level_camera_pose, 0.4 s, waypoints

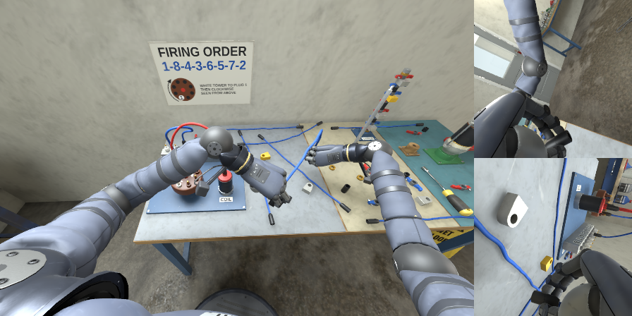R 304 538 505, -16 56 81, -93 18 -31, 10, tips 16 32 124, 24 57 125, 6 57 126, -10 42 56, -22 42 51. L 100 436 248, 38 91 14, -75 22 62, 11, tips 15 -33 124, 24 -58 126, 6 -59 126, -10 -43 56, -22 -41 51. Base. Camera 638, 0 74 67, 100 0 0
R576634376484556581407518469010t500500500i500500500m500500500r500500500l500500500 L525609312538591514425522562011t500500500i500500500m500500500r500500500l500500500 B500500500

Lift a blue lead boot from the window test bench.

R587623376480561577409517462000t500518494i498492497m500491496 L536630319544582537426509567000t504477492i497513495m500510496l501501501
